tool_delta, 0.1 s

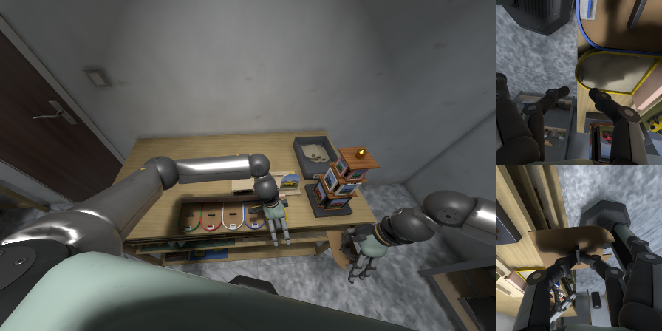R 335 622 143, -24 97 -1, 4 -1 -100, 0, tips 0 -11 143, 23 78 145, 0 6 146, -23 86 142. L 126 673 269, 31 95 -8, -1 8 100, 30, tips 0 24 145, 23 -102 129, 0 -23 147, -23 -102 129. Base. Head 11 50. Camera 743, 0 77 64, 100 0 0

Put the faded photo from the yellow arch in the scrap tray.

R500500500t500511495i500500500m500477488r500502499 L503501508500500500496t500496500i500500500m500504500r500500501 B500500500
